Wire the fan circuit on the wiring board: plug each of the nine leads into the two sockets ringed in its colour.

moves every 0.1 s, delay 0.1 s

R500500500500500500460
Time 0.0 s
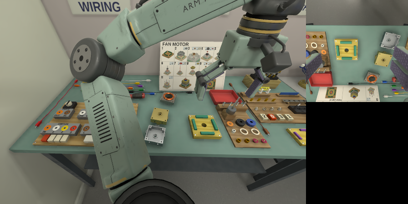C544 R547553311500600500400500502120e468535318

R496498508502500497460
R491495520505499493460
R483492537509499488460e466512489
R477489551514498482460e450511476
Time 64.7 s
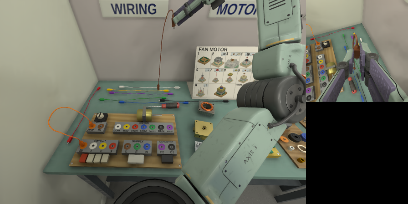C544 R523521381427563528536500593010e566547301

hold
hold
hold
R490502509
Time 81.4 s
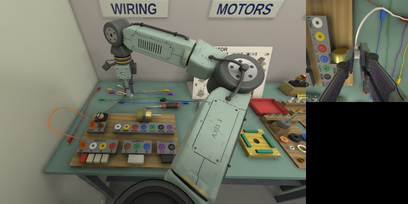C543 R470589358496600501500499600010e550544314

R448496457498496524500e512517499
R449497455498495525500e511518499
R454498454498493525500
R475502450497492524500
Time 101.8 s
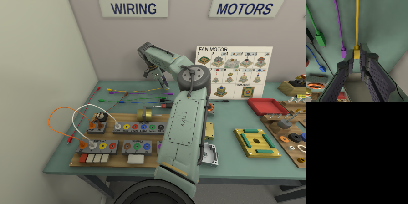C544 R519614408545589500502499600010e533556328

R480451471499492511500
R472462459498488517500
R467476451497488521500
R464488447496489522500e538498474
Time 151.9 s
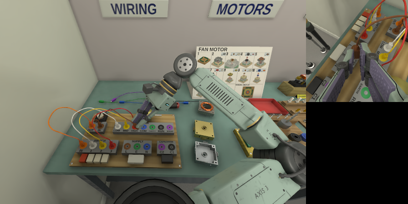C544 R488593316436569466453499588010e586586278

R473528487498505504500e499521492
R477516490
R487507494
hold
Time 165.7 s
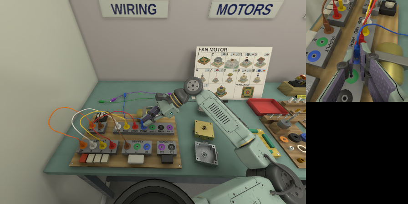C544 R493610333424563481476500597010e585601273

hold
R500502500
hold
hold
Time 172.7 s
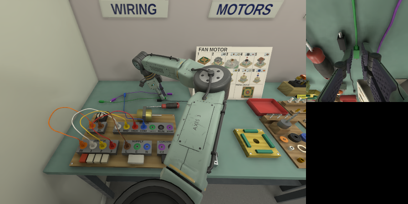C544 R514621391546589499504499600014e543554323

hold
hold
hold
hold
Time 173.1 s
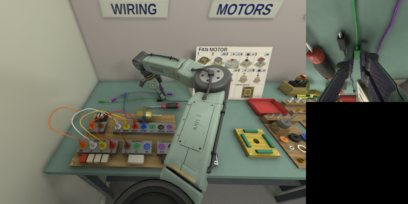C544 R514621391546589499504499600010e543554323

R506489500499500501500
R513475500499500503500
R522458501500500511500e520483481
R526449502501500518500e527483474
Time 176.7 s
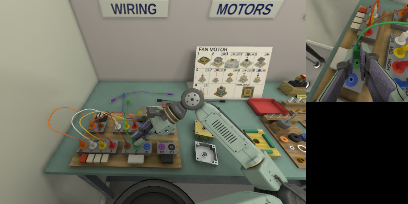C544 R487605309426563477470500595010e587605262

R501505501
R502510501
R502511501
R501508501
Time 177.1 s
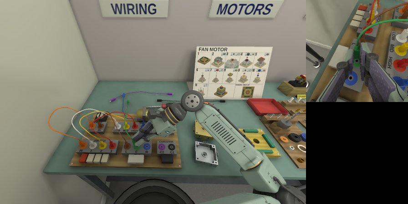C544 R487608309426563477470500595010e586606261

R501505501
R501504500
hold
R500503500
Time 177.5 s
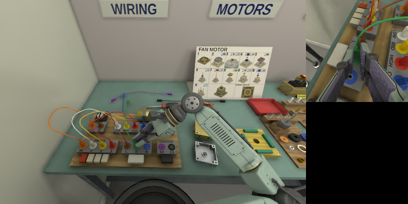C543 R487610309425562477470500595010e586608260

hold
hold
R502502501502500494500
R503501501503500490500
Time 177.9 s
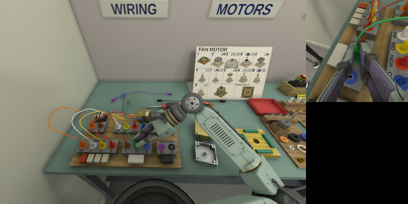C543 R487610309425563477470500595010e586608260

R504501501504500487500
R503502501504500488500
R502505501502500492500
R501509501
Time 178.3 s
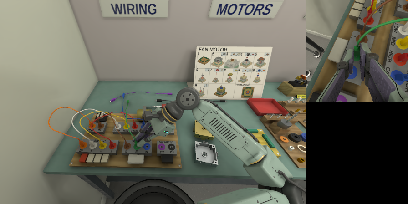C543 R489609310436574480470499595010e588600264

R501511500
R500512500
hold
hold
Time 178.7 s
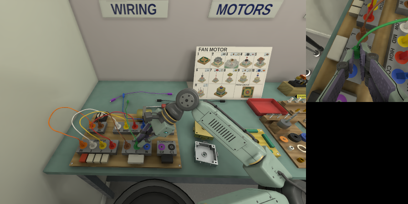C543 R489611310436574480470500595010e588600264

R499508500
hold
R499507500
R499502500
R499498500
R499497500
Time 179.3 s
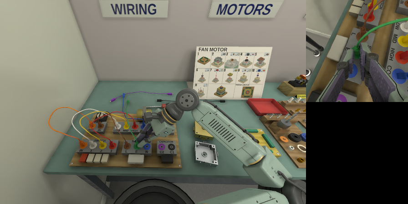C543 R489611310436574480470500595010e588600264

hold
R500497500
hold
hold
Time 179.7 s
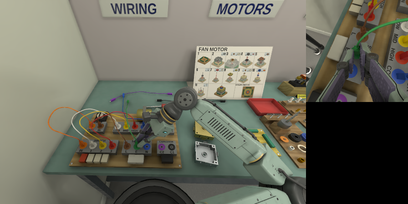C544 R489611310438576480470500595010e588598264

R500499500
R500500500500500501510
R500500500500500501509
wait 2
R502499500
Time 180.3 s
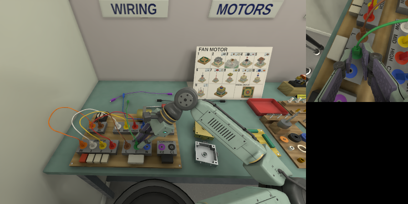C544 R489611310437575480470500595019e588599264

R507490502
R514479505501501499500
R520464510503501496500
R521453514505502492500e503454509
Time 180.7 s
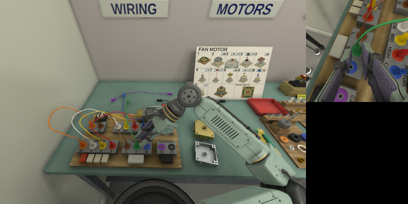C544 R492607311438576481470499596019e589596264

R509450522507501489500e498441523
R494455530508499487500e490435536
R481468541510496486500e480442550
R475481549511493486500e472452555
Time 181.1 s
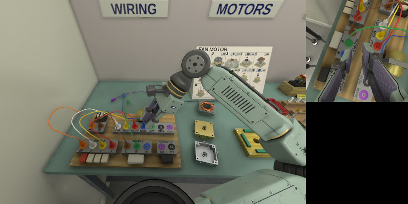C543 R496587320449585489471495596019e588574272

R473492553512488487500e467464555
R472497554514485488500e464472551
R473499553515482489500e463480546
R474500552516479491500e464487541
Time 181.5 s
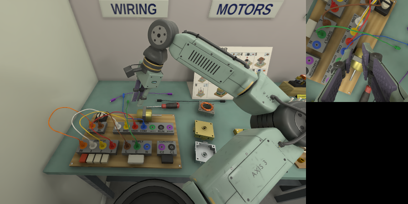C544 R485582340467594498455486588019e575557295

R476504547515476493500e469496534
R478508543515475494500e474502528
R482514538514475496500
R484520534514473498500
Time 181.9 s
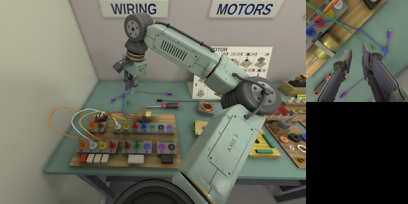C544 R475582360477597508427477564019e561554310

R487526528513472500500
R489530523513472501500e499526508
R491531518512472502500
R493531514511472502500
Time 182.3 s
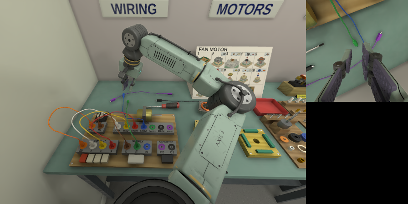C544 R469592372473595516409469526019e557563316

R494529511509473503500
R495527510508476503500
R496523508505483503500
R497518507503489502500
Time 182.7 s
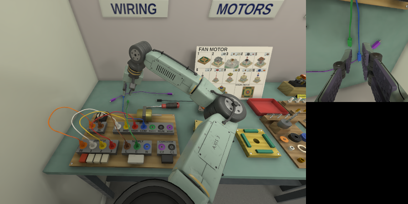C544 R466604377463591516408465486019e558577317

R498511504
hold
hold
hold
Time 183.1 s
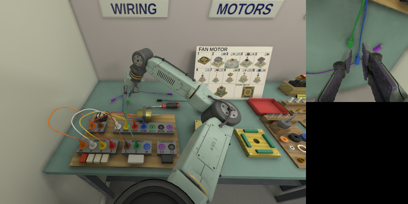C544 R465609379459590515410464475019e558582317

hold
hold
R501508500503505500500e506500494
R502515499506509500500
R502518498506509500500
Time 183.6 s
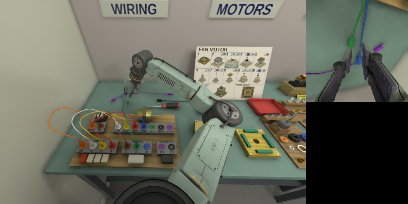C544 R466611379460590519409464479019e559582317

R501518499504507500500
R499515500502504500500
R498513500
R497509499
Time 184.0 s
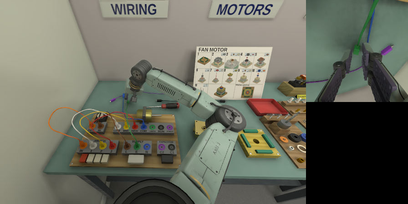C544 R466618379462589527407465485019e562586314

R497506499
R495503499
R494501499
hold
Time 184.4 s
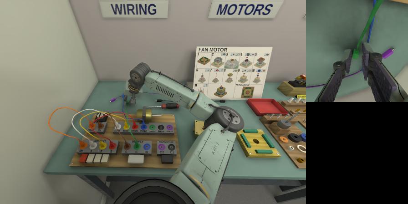C544 R464620379462589527407465485019e561587314

hold
hold
R500499500500500500481
hold
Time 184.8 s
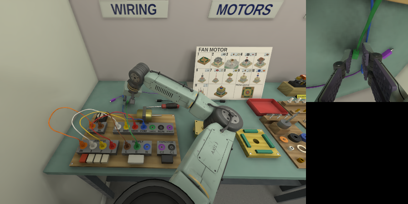C544 R463620379462589527407465485019e561587315

hold
hold
hold
hold
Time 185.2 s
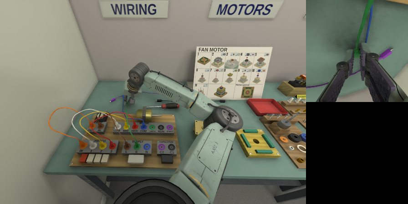C544 R463620379462589527407465485010e561587315

hold
hold
R501487499499500500500e500490501
R502472499497500499500e497479504
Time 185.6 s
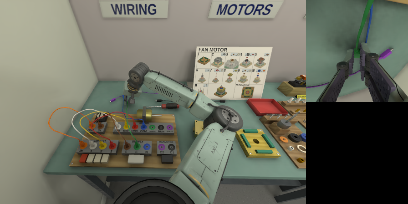C544 R463620378462589527407465485010e561587315

R504454498491501495500e486463512
R506442496484503492500e476453517
R515439488478506490500e474448514
R526448479476509490500e483457505
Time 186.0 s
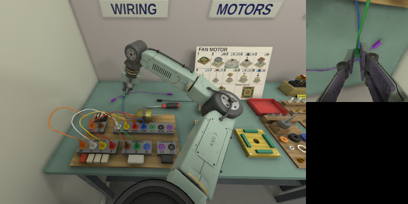C544 R466600377470594513405471493010e556573319

R537467470476514492500e501465491
R544486465476517494500e516473480
R546499465477520496500
R544504467478522498500e527507479
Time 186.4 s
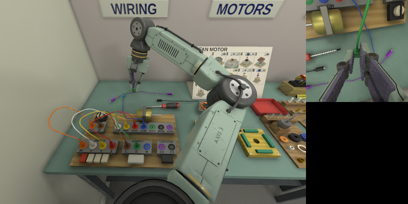C543 R481588365479597486404483521010e555558316

R540506470480523500500
R538506471481524502500
R535505472484525504500
R534505473485526505500
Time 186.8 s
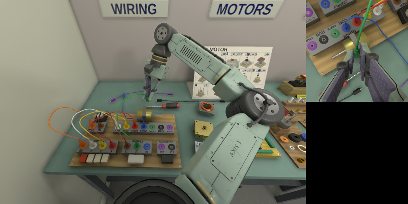C544 R497590352470590468417492555010e567562306

R531506474487526507500e533515455
R528509475488526508500e531516451
R522513475490526509500e528520448
R515518477492526509500
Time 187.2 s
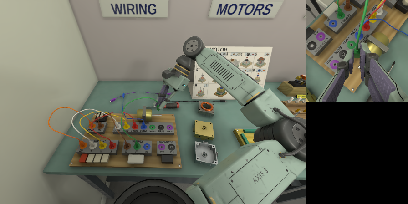C544 R510593341449580469444497583010e581568287

R499524482494522507500
R484527487496515505500
R476522491498508503500
R478513493
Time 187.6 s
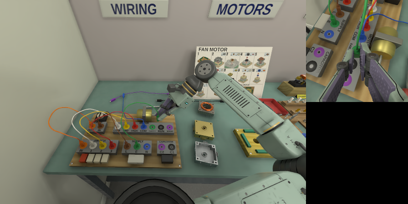C544 R508603334435573479469500595010e589578270

R487506496
R495502499
hold
hold
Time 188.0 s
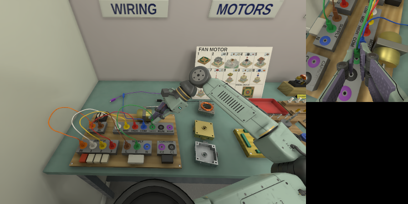C544 R503605333434572480470500596010e589581270

hold
hold
R500505500
R500509500
R500511500500500501500e500504498
